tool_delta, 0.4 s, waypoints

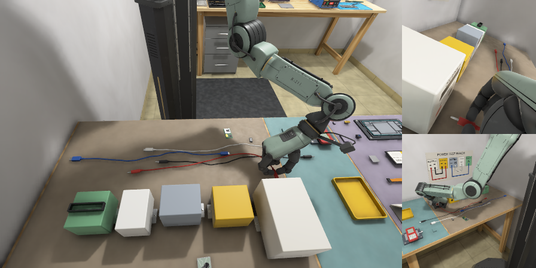R 249 537 293, 0 97 -24, -100 0 -3, 0, tips 22 41 128, 25 66 131, 8 54 76, -14 51 67. Base. Camera 564, 2 76 65, 100 -3 0

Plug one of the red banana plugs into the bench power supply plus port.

R507500504499500505501t501504499i501496498m500500500r500500501 B500500500
